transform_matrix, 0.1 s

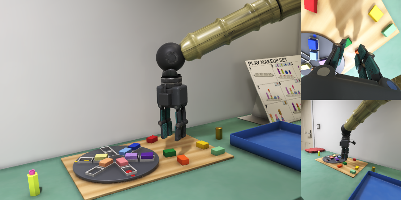R 794 -84 89, -1 0 -100, -95 -30 0, 36. Camera 142 492 371, 78 -59 -20, -61 -79 -5
matrix: 0.297 -0.955 -0.006 0.794 -0.955 -0.297 0.005 -0.084 -0.006 0.005 -1.000 0.089; gripper: 0.036

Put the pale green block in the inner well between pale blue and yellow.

matrix: 0.161 -0.987 -0.005 0.763 -0.987 -0.161 0.006 -0.132 -0.007 0.004 -1.000 0.089
